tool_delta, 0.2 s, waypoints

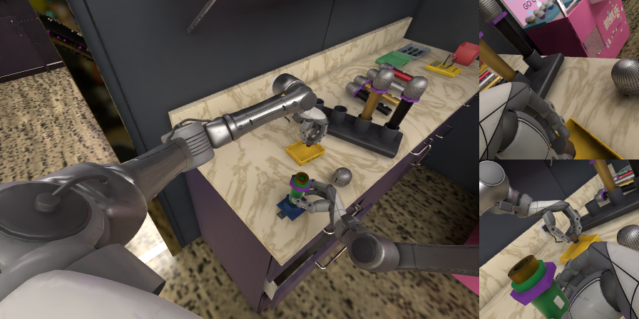R 166 560 388, -81 36 47, 50 0 87, 30, tips 15 27 134, 24 73 135, 6 74 135, -12 70 131. L 252 568 623, 0 100 0, -99 0 -17, 19, tips 16 -33 134, 25 -67 135, 7 -69 136, -11 -62 131. Base. Camera 640, 0 73 68, 100 0 0

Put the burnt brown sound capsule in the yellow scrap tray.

R500500501500500500485t498532489i498482494m500490497r500495499 L500499503500500500485t500487497i498507498m500506498r500500500 B500500500
